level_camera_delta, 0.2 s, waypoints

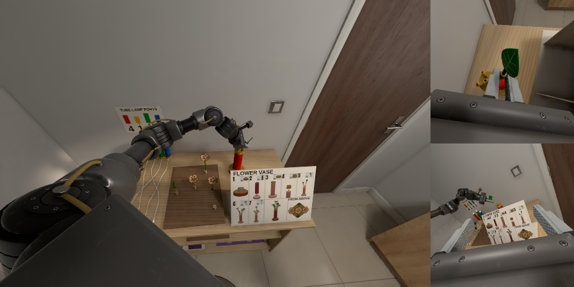R 602 357 64, -43 7 90, 86 33 38, 110. L 164 513 574, 57 76 32, 9 32 -94, 12. Base. Head 33 41. Camera 809, 0 66 75, 100 0 0

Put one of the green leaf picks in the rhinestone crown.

R500500500500500500500 L515511516501504504489 B500500500 E499500
